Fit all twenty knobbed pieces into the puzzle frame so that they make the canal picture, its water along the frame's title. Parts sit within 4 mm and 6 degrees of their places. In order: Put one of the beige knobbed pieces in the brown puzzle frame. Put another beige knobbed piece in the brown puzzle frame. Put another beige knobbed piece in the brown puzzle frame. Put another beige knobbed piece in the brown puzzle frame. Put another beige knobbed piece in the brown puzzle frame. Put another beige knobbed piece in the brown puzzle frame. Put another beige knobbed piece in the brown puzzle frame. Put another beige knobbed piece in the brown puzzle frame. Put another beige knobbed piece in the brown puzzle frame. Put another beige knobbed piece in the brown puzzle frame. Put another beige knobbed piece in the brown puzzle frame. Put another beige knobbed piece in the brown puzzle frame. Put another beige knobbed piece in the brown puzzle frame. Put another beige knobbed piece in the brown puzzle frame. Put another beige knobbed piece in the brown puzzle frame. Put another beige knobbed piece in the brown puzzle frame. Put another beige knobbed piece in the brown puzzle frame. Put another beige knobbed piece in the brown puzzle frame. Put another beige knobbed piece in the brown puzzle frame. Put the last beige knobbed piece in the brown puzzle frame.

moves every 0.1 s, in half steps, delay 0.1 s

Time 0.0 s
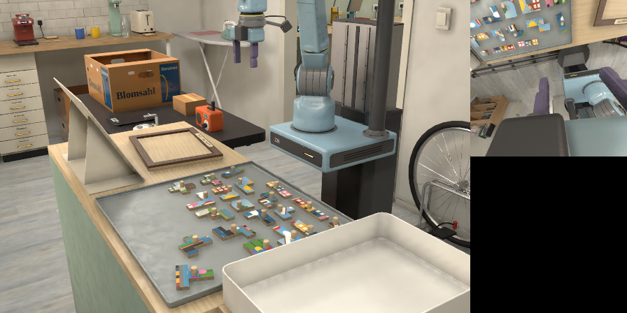C521 R511557565500600500450501586072e554496633

hold
B500504500
B500514500
B500528500
B501541499
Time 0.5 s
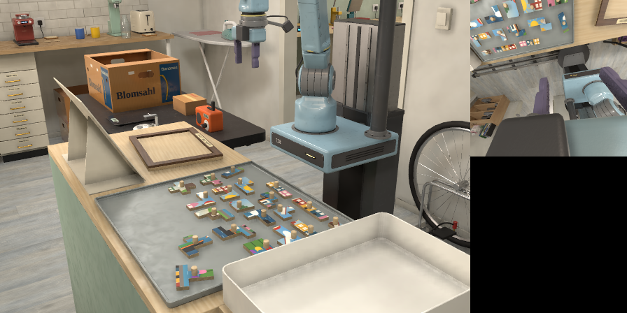C521 R512557562500600499450501586072e555496631

B501551499
B500557499
B500559500
B501557500
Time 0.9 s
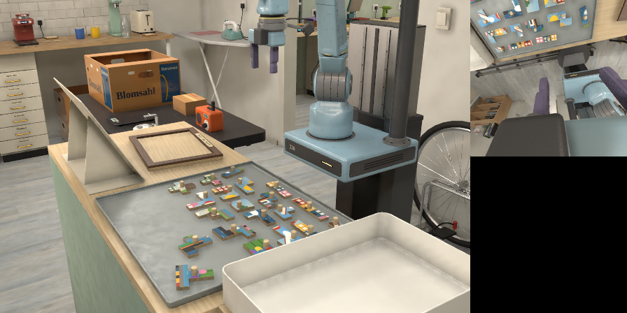C521 R523557543500600500450501586072e565496613

B501553499
B500546499
B500534500
B500522500
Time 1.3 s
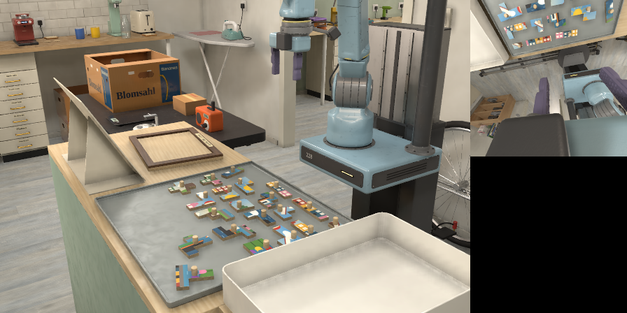C521 R535557522500600500450500587072e578496590

hold
hold
hold
hold
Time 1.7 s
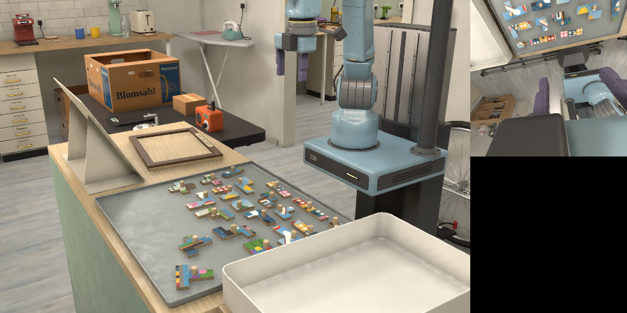C521 R535557521500600500450501587072e579496589

hold
hold
R500502500500500500460
R498516498500500500460
R495532495500500500460
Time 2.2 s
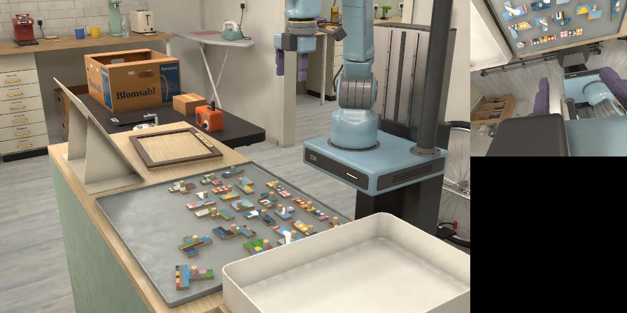C521 R535558521500600499450501587068e579496588

R490552491500496500460
R488570490500492500469
R486588486500488500500
R483606485500482500500
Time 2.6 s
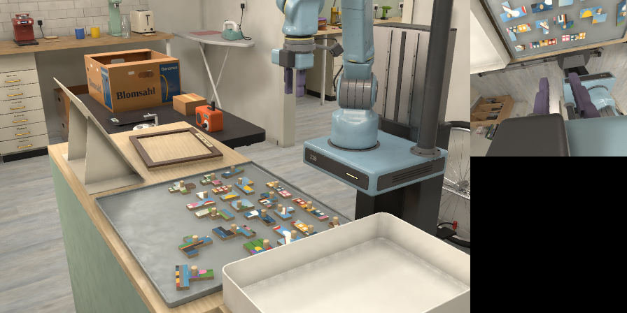C521 R533570519500600500446501584020e576499583

R486620486500480500500
R490626491500480500500
R495630497500478502500
R498630498500478502500
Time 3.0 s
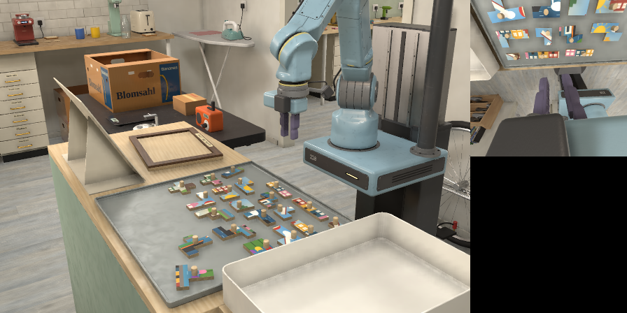C521 R531593516501600500436500577020e571504575

R495610497500480500500
R493592493500478500500
R481564483498478500500
R474540476498480500500
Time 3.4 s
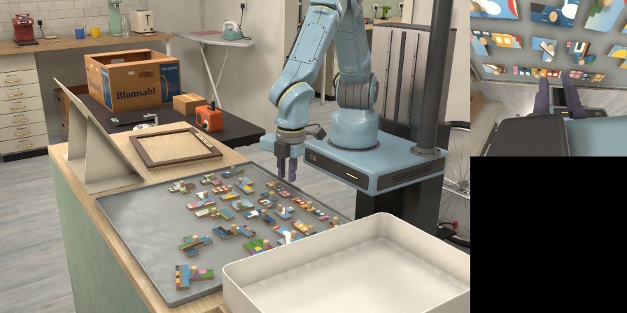C521 R529619515500600501423500564020e563515564

R479530481500484500500
R490526489500488500500
R497518496
R500512500
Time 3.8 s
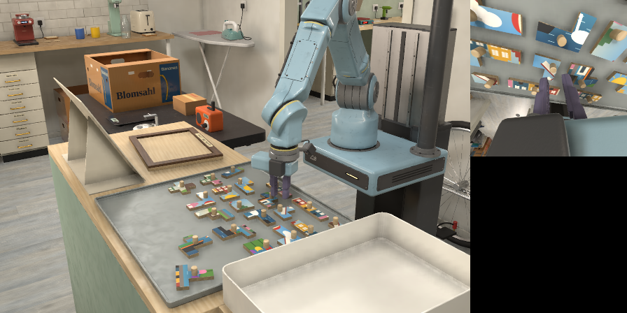C521 R526625511500600500417500555020e559519561

hold
hold
hold
hold
R498512502
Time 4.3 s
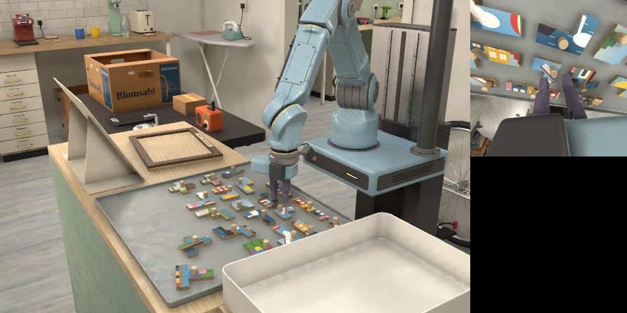C521 R526627511500600500416500555020e559520560

R498524502
R498528500500498500500
R500524500
R500518500
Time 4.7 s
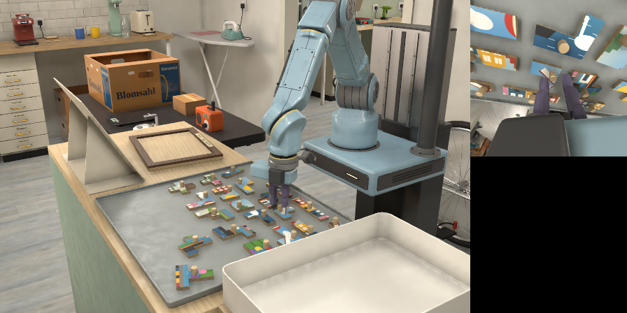C521 R525631511500600500416500554020e557522559

R498510500
R498504502
hold
R500500500
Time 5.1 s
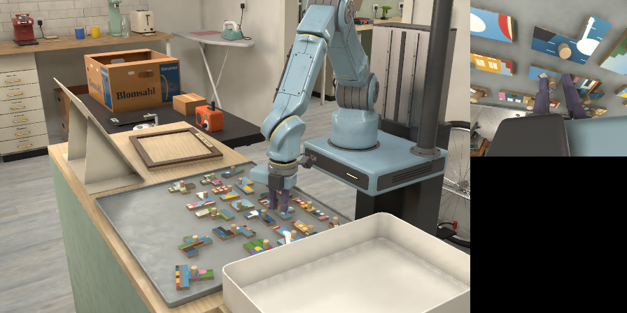C521 R525633512500600500416500554020e556523558

hold
R500500500500500500480
hold
hold
